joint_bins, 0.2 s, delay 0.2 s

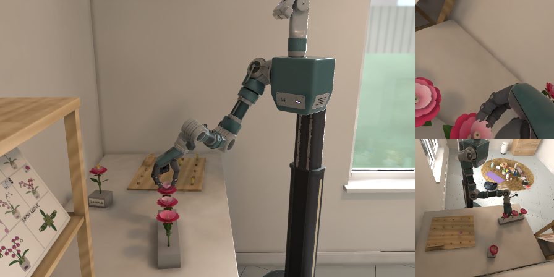R joints 27 14 -22 95 -9 -94 54, 595 -172 182, 0 0 -100, 79 -61 0, 29, tips 15 24 125, 24 68 125, 6 68 125, -10 42 57, -22 41 52. Torso joints 849. Base. Camera 1376 856 727, -67 -69 -28, -72 69 0

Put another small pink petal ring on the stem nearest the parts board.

128 128 128 128 128 128 128 37 128 128 128 128 128 128 128 129 128 128 128 128 128 128 128 128 128 128 128
